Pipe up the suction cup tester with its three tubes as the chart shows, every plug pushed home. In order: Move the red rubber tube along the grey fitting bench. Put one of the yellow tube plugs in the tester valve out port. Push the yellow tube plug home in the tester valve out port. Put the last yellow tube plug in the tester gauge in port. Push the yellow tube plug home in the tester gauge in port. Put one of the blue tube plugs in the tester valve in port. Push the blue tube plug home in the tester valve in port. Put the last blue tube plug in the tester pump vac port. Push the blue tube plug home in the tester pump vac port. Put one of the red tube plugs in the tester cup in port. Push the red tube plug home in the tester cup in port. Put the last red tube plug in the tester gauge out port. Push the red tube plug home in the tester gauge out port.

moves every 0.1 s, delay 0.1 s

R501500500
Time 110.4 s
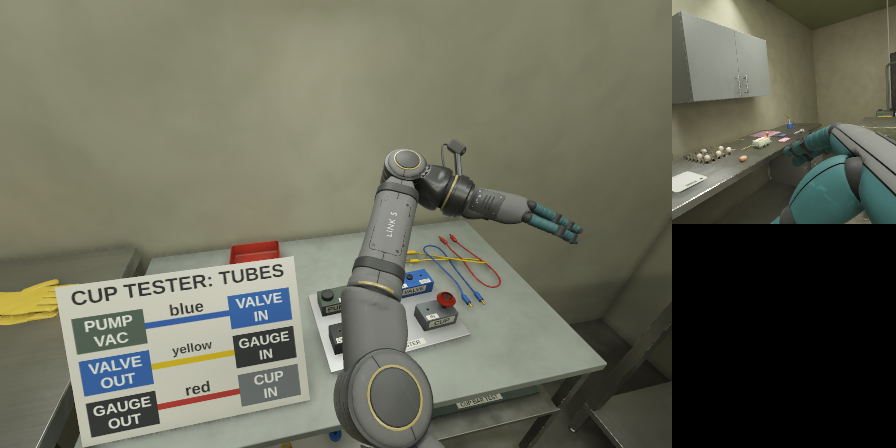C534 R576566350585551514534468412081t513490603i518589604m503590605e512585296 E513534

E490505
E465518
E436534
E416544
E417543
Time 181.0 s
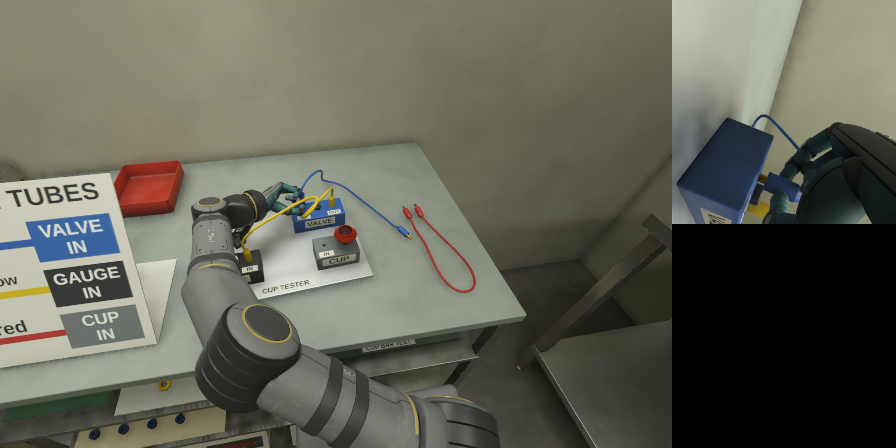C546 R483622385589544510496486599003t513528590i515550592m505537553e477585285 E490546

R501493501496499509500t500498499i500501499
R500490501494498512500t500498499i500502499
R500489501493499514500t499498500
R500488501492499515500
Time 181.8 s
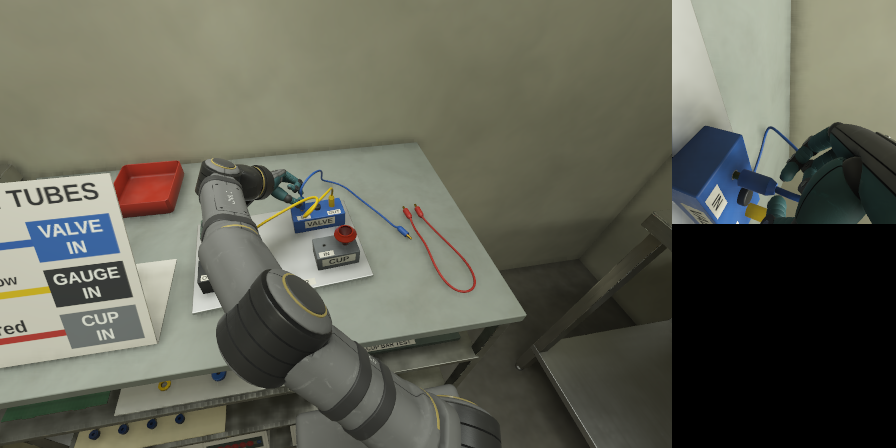C546 R481616385572570504496499600008t514525590i515553592m505537558e486572288 E490546

Rm500500504
Rm500500503
hold
hold
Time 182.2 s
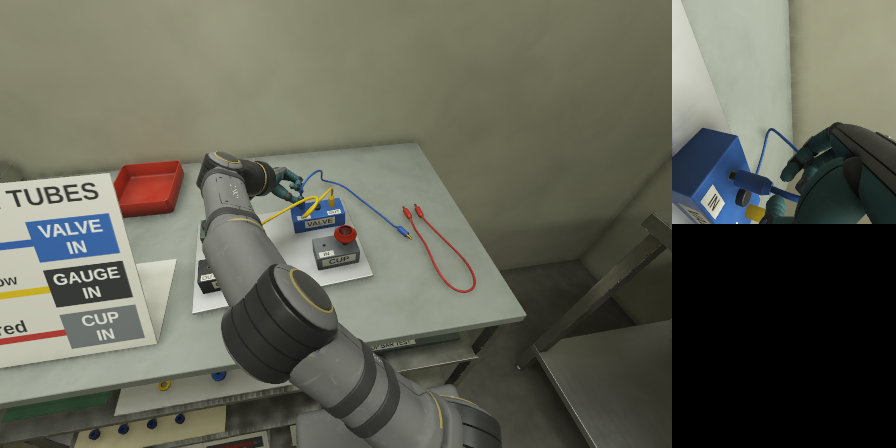C546 R481616385571571503495500600008t514525590i515554592m505537562e487571288 E490546

hold
hold
R502501501
hold
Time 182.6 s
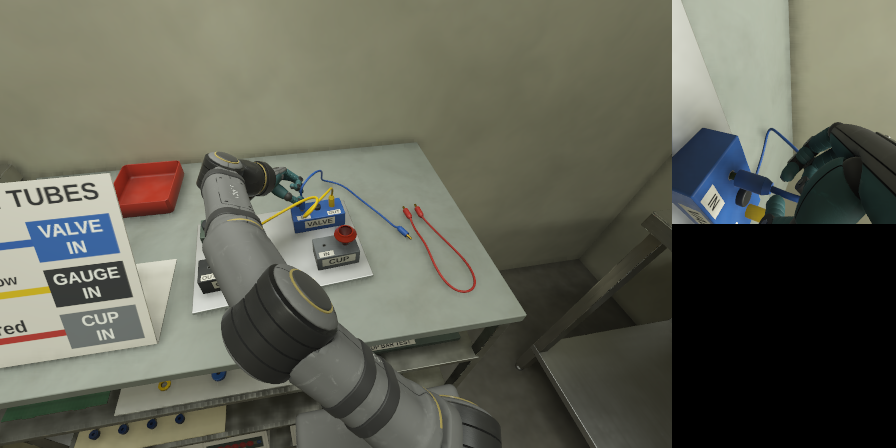C546 R481616385571571503496500600008t514525590i515554592m505537562e487571288 E490546

hold
hold
Rt501502500i501497500
R503500501t501505500i501495500
Ri501495500
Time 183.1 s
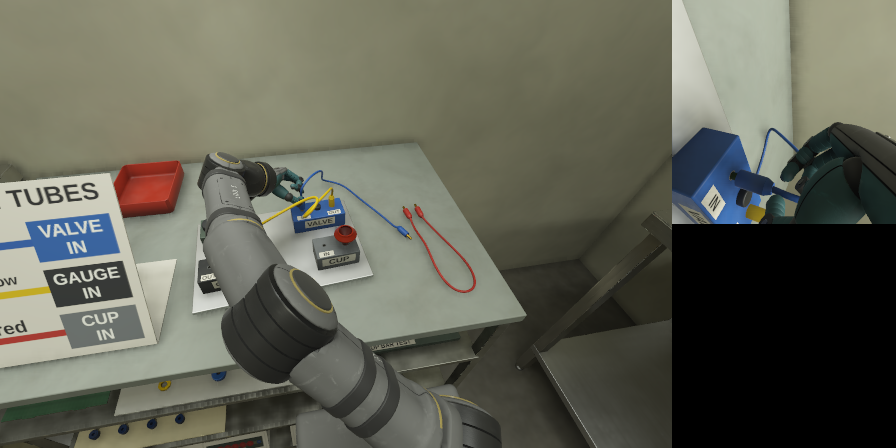C546 R482617385571571503496500600007t514525590i515553592m505537562e487571288 E490546

Ri500495500
Ri500495500
Rt500502500i501495500
Rt500503500i501495499
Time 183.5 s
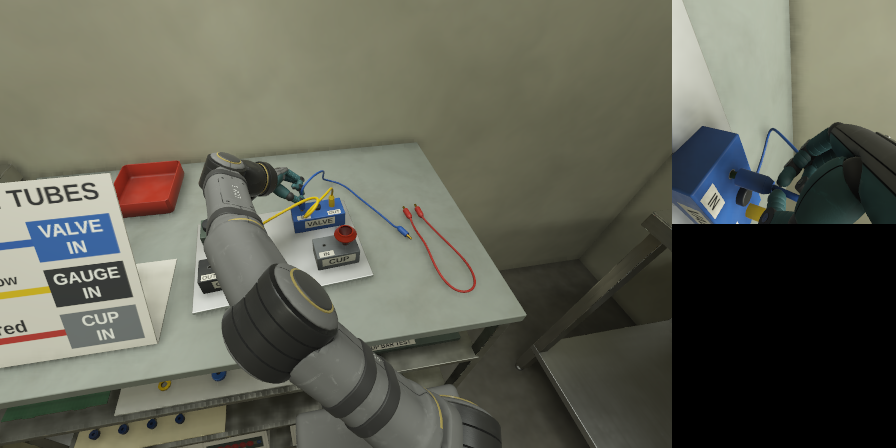C546 R482617385571571503496500600000t515529590i515547592m505537562e487571288 E490546

R501500501t500504500i500499499
Rt500500499i500498499
Rt501505497i501493496m500500499
R501502500t502513492i503486490m500500497
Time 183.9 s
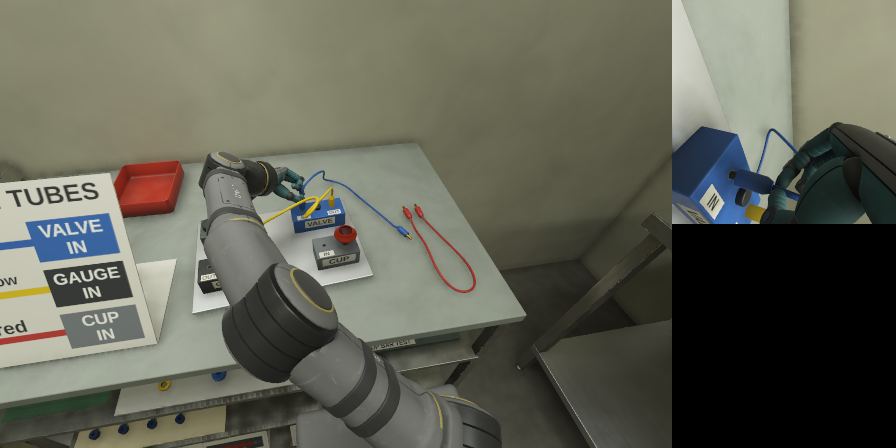C546 R482617385571571503496500600000t514530591i515546593m505537562e487571288 E490546

R501505500t503520487i505480484
R501506500m500500497
R501508500t503520487i505481484
R500510500i505481485m500500497
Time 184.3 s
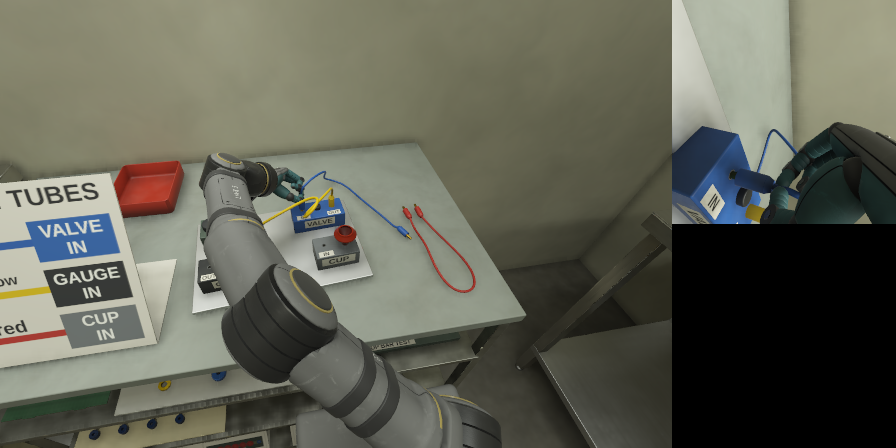C546 R482617386571571504496499600000t515531589i516544591m505538560e486571288 E490546

R500512500t503520488
R500514500m500500498
R501515500m500500498
R501517500m500500498
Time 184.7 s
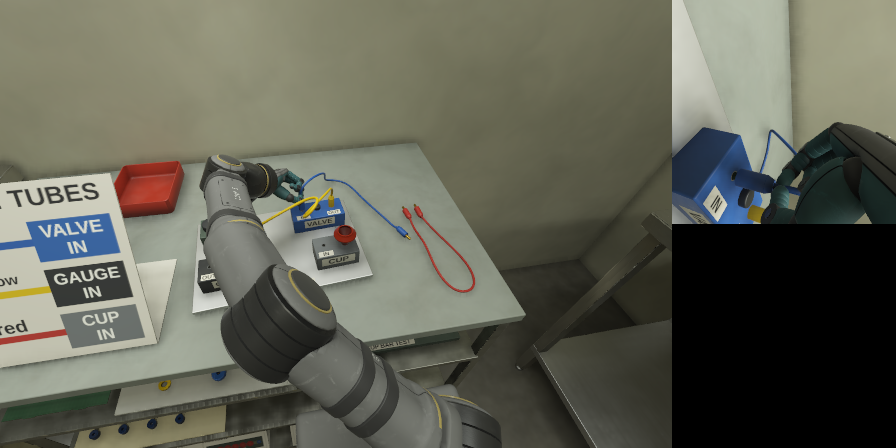C546 R482618386571571504496499600000t515532588i516544590m506538557e486572289 E490546

R502518500m500500498
Rm500500498
Rm500500498
Ri504481487m500500498
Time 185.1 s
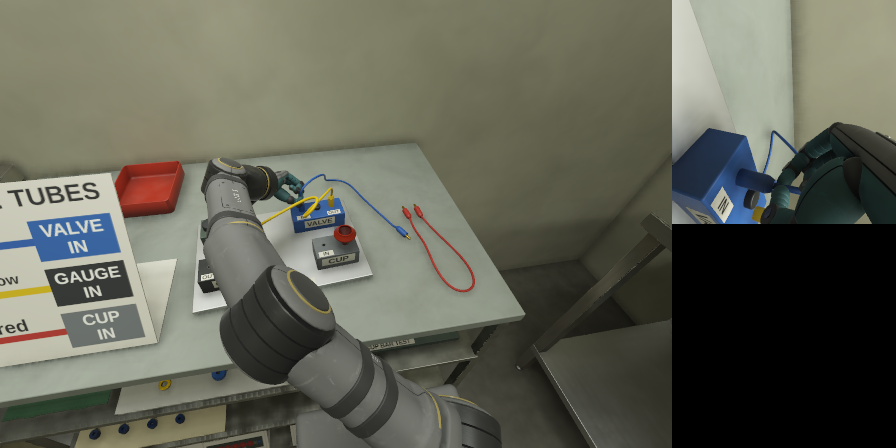C546 R482619386570571504495498600000t515532588i516544590m506538554e486572289 E490546

hold
hold
R500511500t502517491i503484489m500500501
R497507500t501507497i501495496m500499504
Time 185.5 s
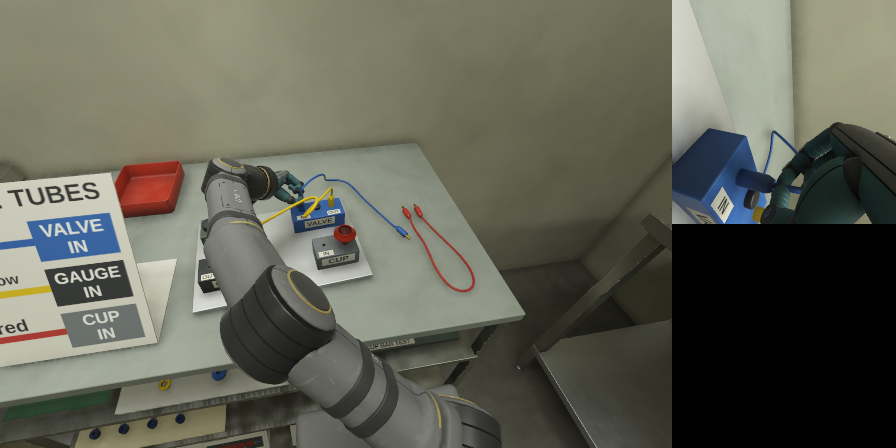C546 R482619386570571504495498600000t515532588i516543590m506538553e486572289 E490546

R493498500t500495502i499508501m500500505
R488488500499501500500t499490503i498513502m500499507
R486472501499503501500t499488503i498514502m499499507
R490460501500506503500t499492501i499508501
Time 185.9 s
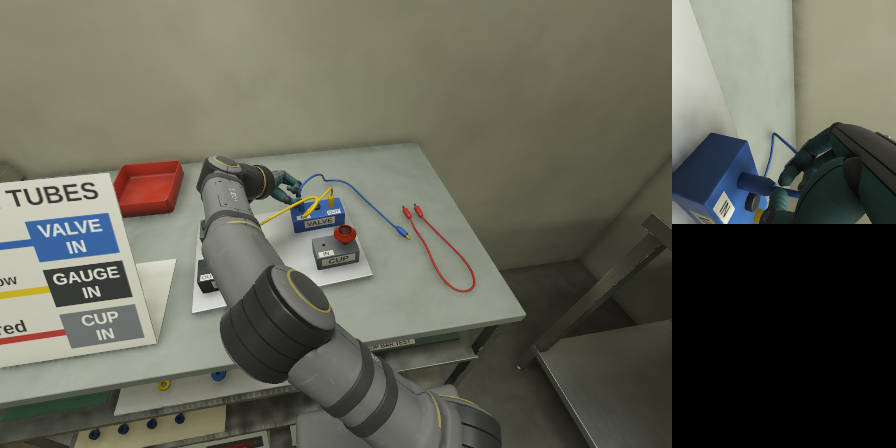C546 R480618385570571503496500600004t515528589i515550591m506537558e486572288 E490546

R499456502500510506500t500498500i500502500m500500502
R509458504501514508500
R523464506501517509500
R534471508502519509500
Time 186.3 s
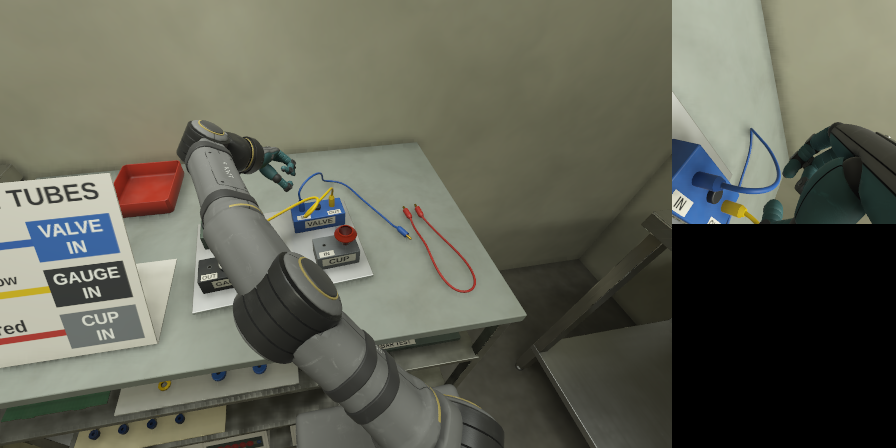C546 R478604385566575496506500600013t514521590i514558592m505536562e488573294 E490546

R543479508503521509500
R547486508504522509500
R550494505504522508500
R551502503504522507500
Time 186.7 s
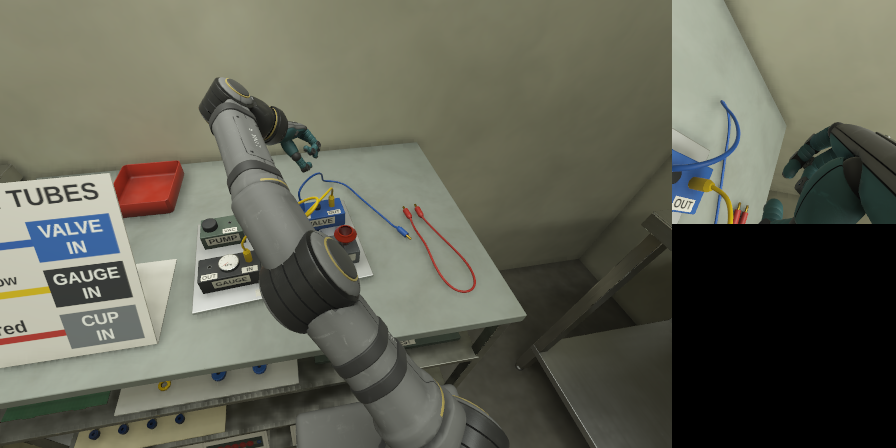C546 R491595387554582484531498595013t514521590i514558592m505536562e494572301 E490546

R553510499504522506500
R553517497504522506500e506492497
R553521495505522506500
R553523494505522505500
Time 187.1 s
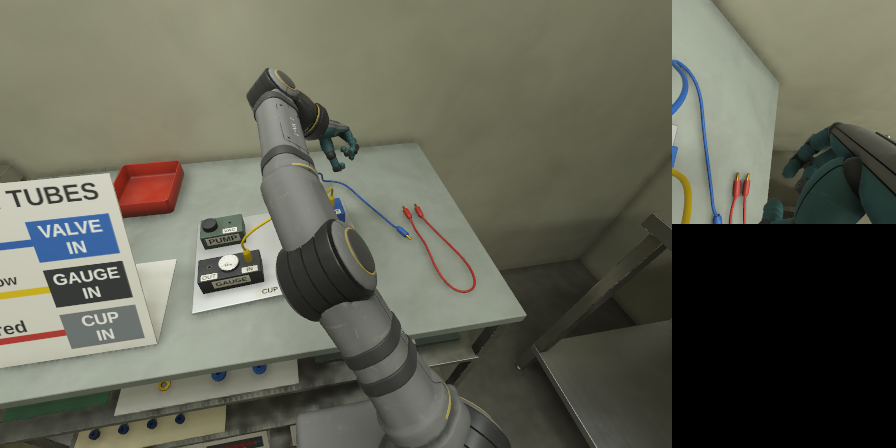C546 R508598387541587475555498583013t514521590i514558592m505536562e498569301 E490546

R551525493505522504500
R549528492505522504500
R542534491505521503500
R535541489505519502500
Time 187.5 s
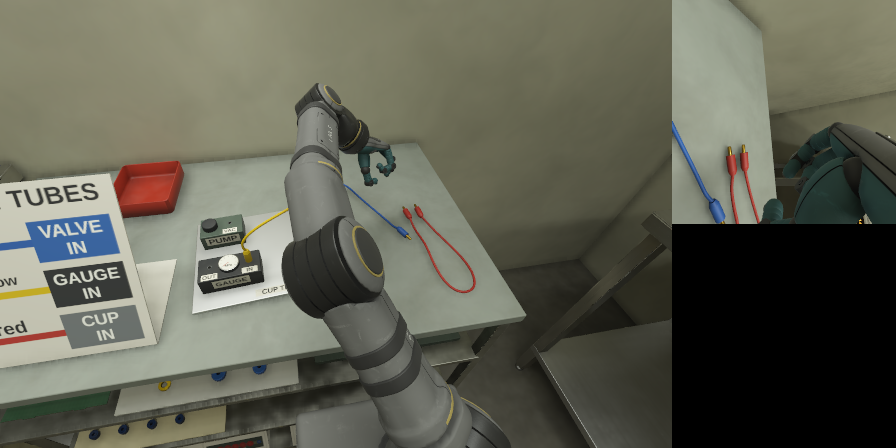C546 R526607385529591471576497565013t514521590i514558592m505536562e499568301 E490546

R525544488505516501500
R517543487504514500500
R510535490503510500500
R506525493502507500500
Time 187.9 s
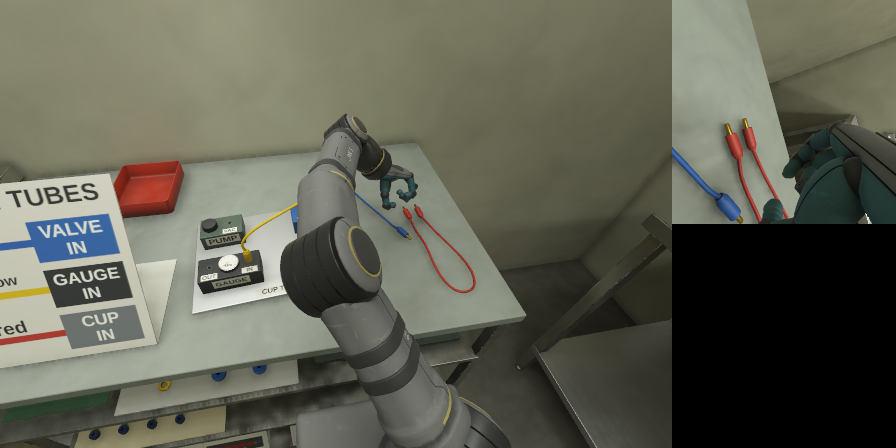C546 R536622381521593471588495547013t514521590i514558592m505536562e498569302 E490546

R504513496
R502506498
R501501500
hold
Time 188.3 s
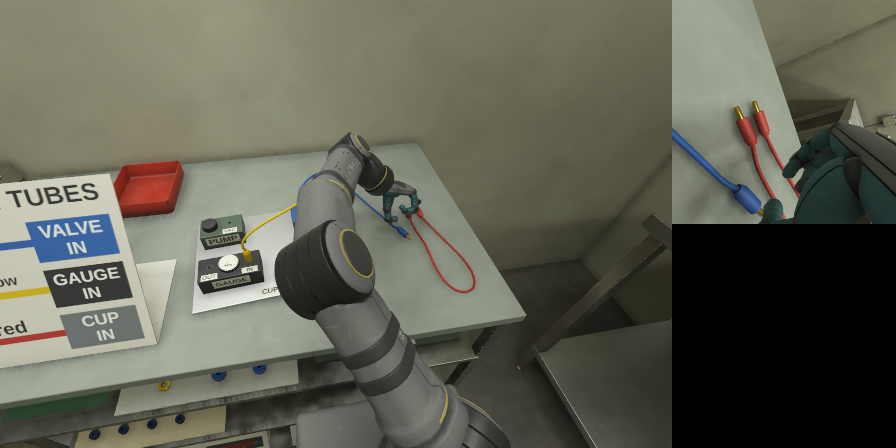C546 R537629379519594472591494541013t514521590i514558592m505536562e497571302 E490546

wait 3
R500499500
hold
hold
R502507498499500500500
R503515497
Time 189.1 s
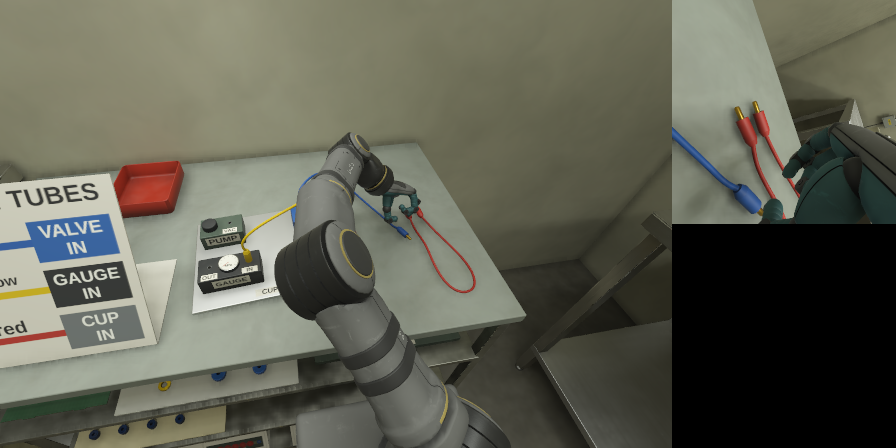C546 R537629379519594472591494542013t514521590i514558592m505536562e497570302 E490546

R505524495498501500500
R505526495
R504523496
R502516498
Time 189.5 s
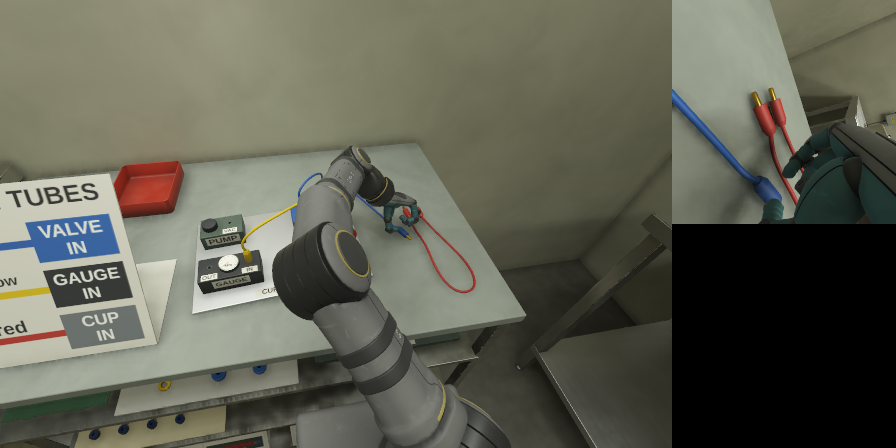C546 R539636377519593469591495541013t514521590i514558592m505536562e496572303 E490546

hold
R501503500
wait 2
Rt500504500i500495500
hold
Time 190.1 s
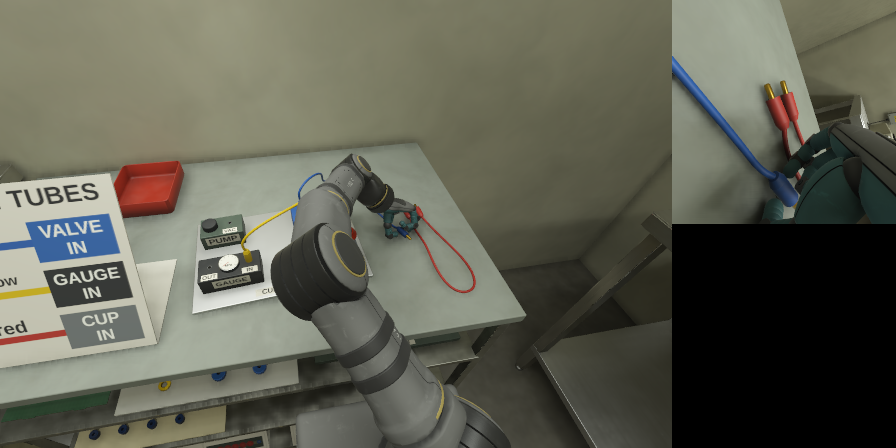C546 R539639377519593470591495541013t514521590i514558592m505536562e495573304 E490546

Ri500495500
Rt501502500i501495500
Rt501502500i501495500
Rt500502500i500495500
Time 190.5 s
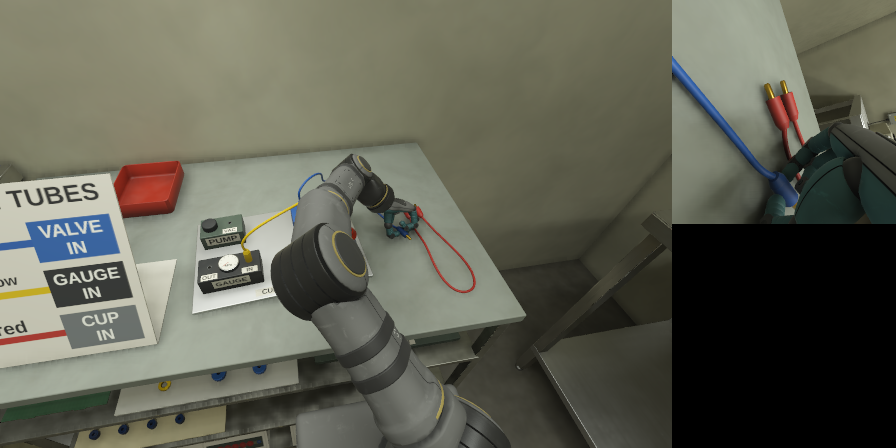C546 R539639377519593470591495541006t514525590i515552592m505536562e495573304 E490546

Ri500498499
Rt501508496i502492495m500500498
Rt502514492i503486491m500500497
hold
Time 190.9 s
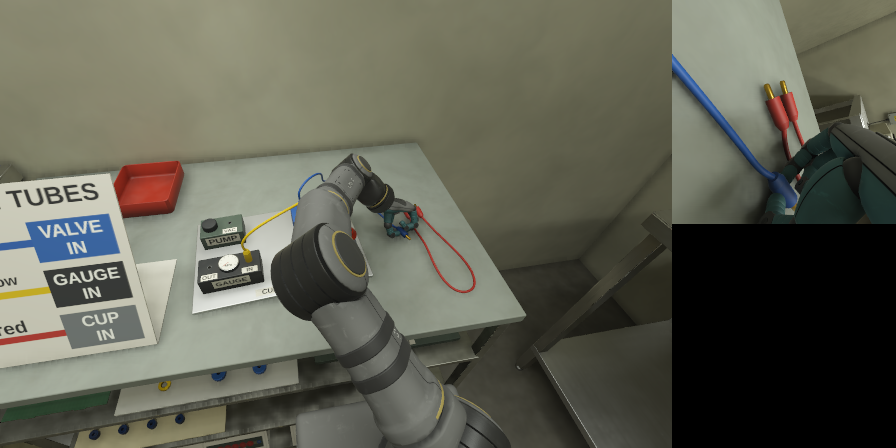C546 R539639377519593470591495541004t514527590i515549591m505536562e495573304 E490546

R500497501t501510496i501489494m500500497
R500491501t501506499i501493497
R497482504502500501500m500500497
R494472509505499502500i496493496
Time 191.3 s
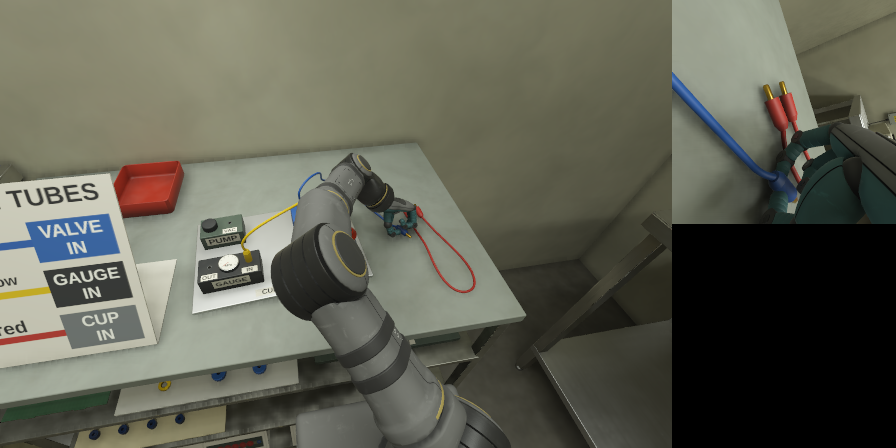C546 R539639377519593470591495541001t514528589i521548591m505536558e495573304 E490546

R489462515508499504500m500500497
R485454522512499506500
R480451526514499508500
R475452528516498509500t501507497m500501498
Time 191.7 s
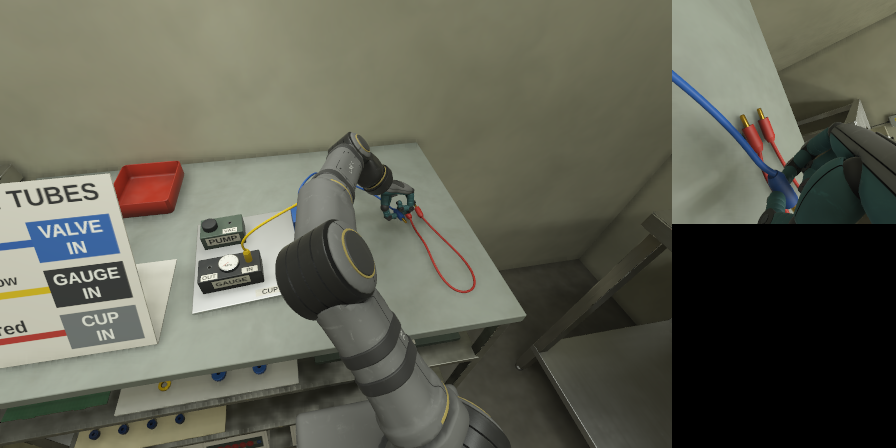C546 R535627382515596478591495541003t515527590i515549592m506537555e498569302 E490546

R469456527516498509500
R463461525516498509500
R457467521516499509500t501508496i502491495
R450472518516499509500t501507497i502492496
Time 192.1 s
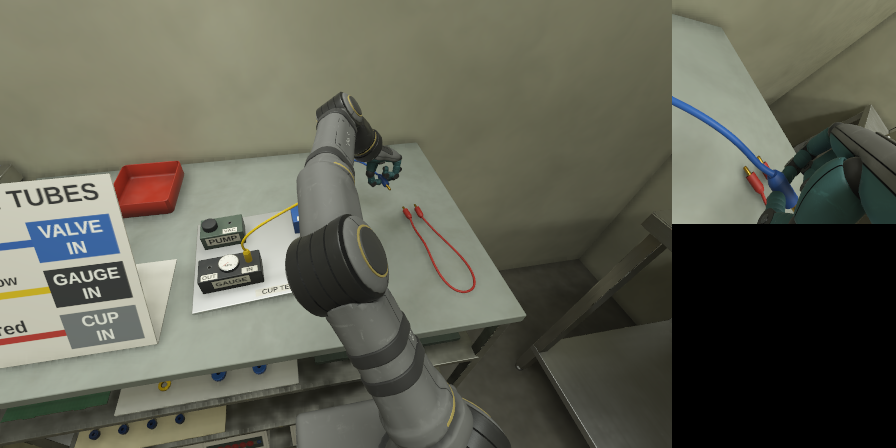C546 R524611392505600497590497543003t515527590i515549592m506537553e500567301 E490546

R446475516516499509500
R444477515516498509500
R443480513516498509500e488508497
R443483509516499510500
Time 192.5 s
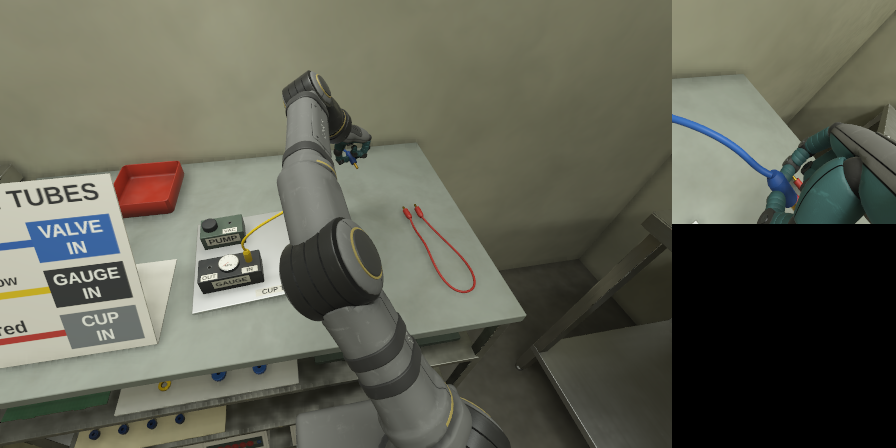C546 R505601398494598516590498543003t515527590i517548592m506538553e498568300 E490546

R442488503516499510500
R442494496516499510500
R441500490517499510500
R441505486517499511500
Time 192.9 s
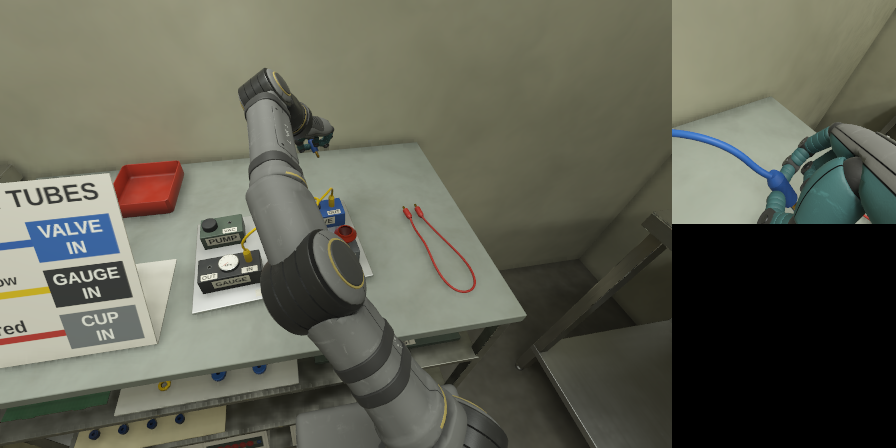C546 R484596401482592535590500545003t515527590i517548592m506538553e493570297 E490546

R441508483517499511500
R442510481517500511500
R446514478517500511500
R452518475518500511500
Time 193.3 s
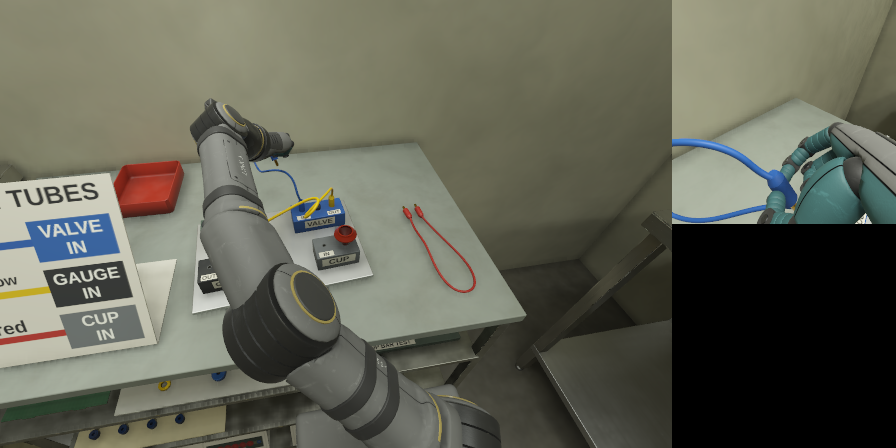C546 R463598396471580553589502545003t515527590i517548592m506538553e486571286 E490546

R460525471518500511500
R466531468518501512500
R473535468517501511500e478533453
R480533471515501510500e481536458
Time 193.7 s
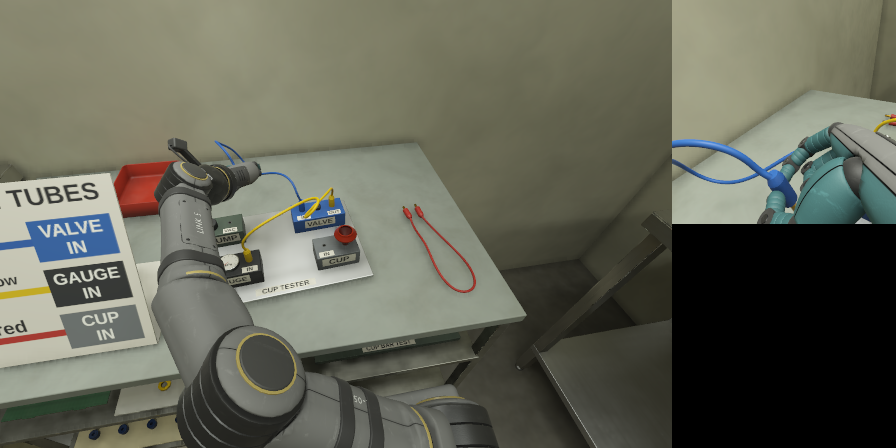C546 R445608385460559570589505546003t515527590i517548592m506538553e477579267 E490546

R487528478511501507500
R492522486507501505500
R497515493
R499508498501500501500
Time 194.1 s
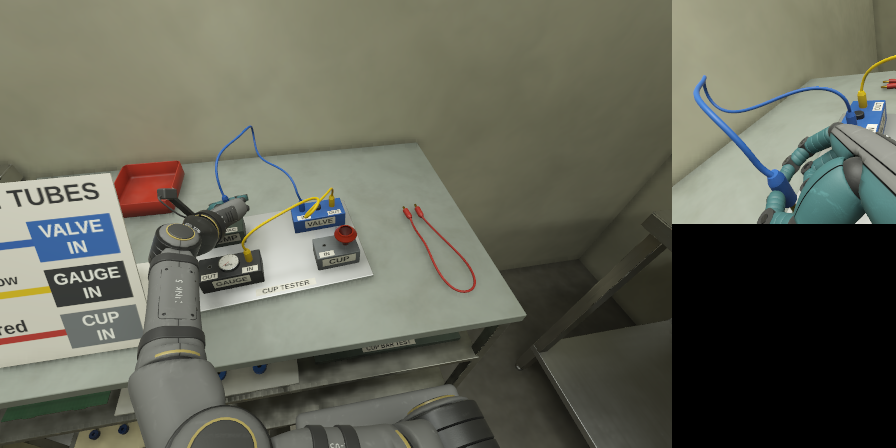C546 R440616378457546577589506546003t516527590i517548592m506538553e473588259 E490546

hold
hold
hold
hold
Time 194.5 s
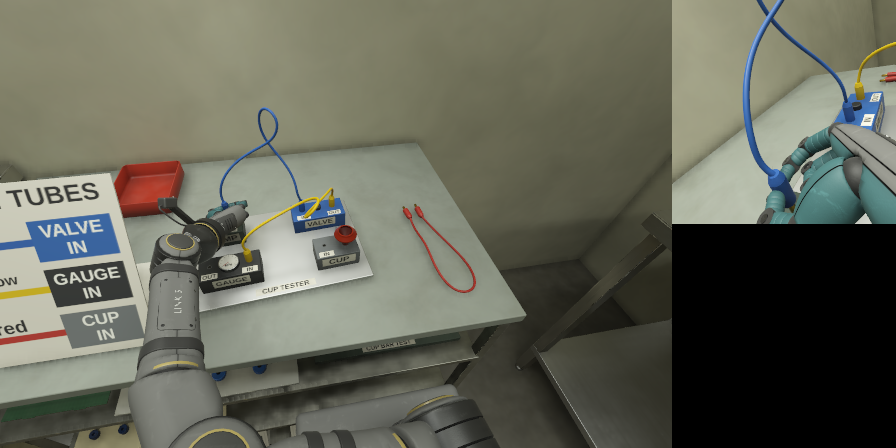C546 R440618377456545578589506546003t516527590i517548592m506538553e473590258 E490546

hold
hold
hold
hold
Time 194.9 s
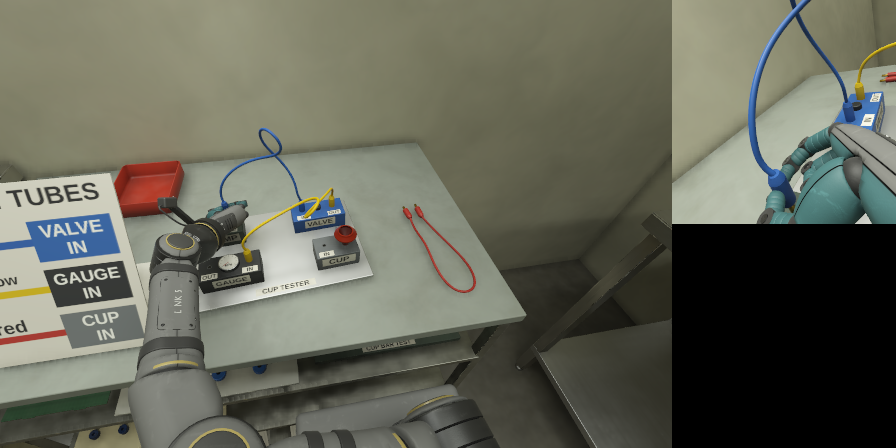C546 R440618377456545578589506546003t516527590i517548592m506538553e473589258 E490546

hold
hold
hold
hold
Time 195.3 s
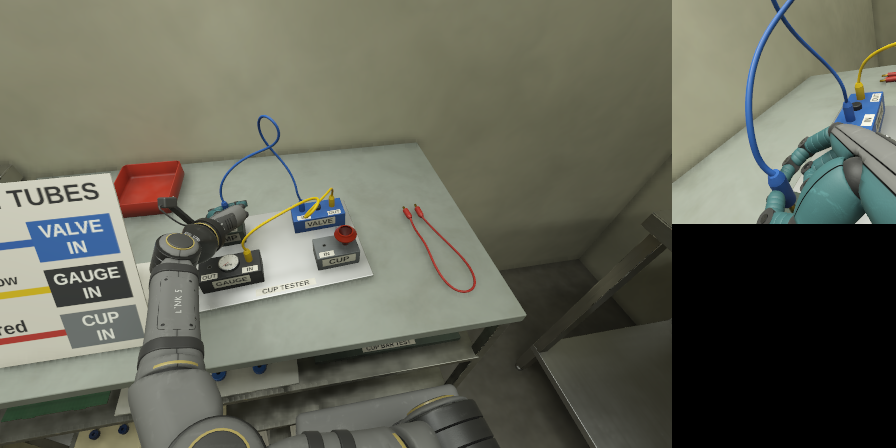C546 R440618377456545578589506546003t516527590i517548592m506538553e473589258 E490546

hold
hold
hold
hold
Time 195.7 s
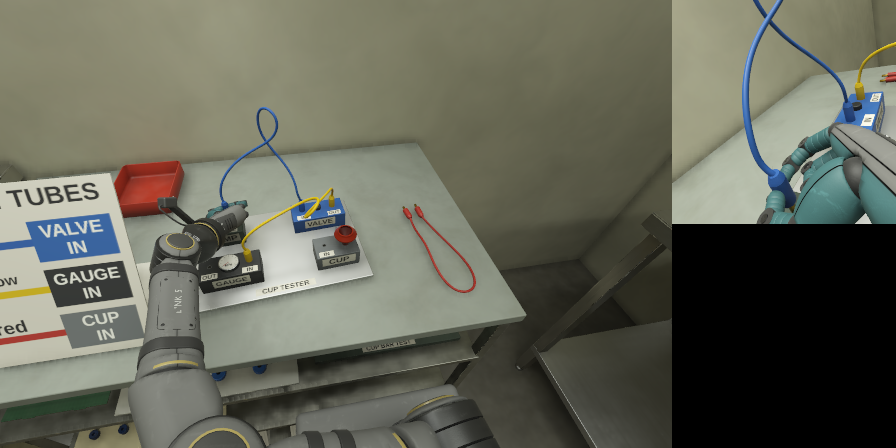C546 R440618377456545578589506546003t516527590i517548592m506538553e473589258 E490546

hold
R501500500
R501502500
R501504499499500501500
R500506499498500501500
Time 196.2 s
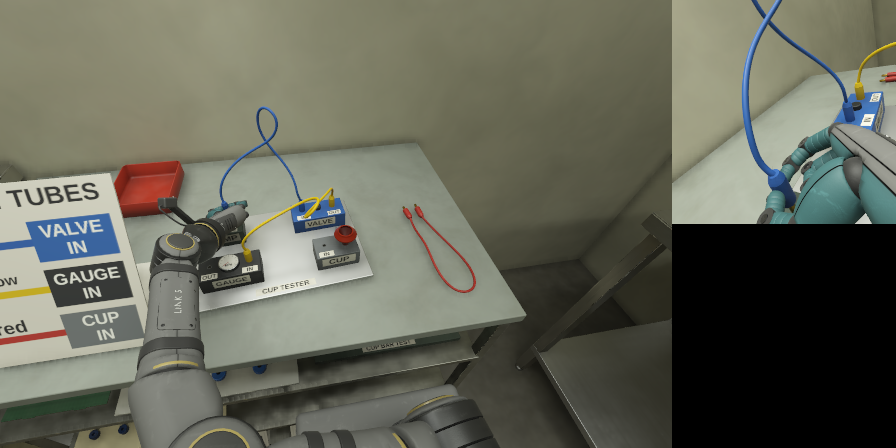C546 R440618377456545578589506546003t516527590i517548592m506538553e473590258 E490546

R500507498497500501500
R501508499
R501507500
R501506500
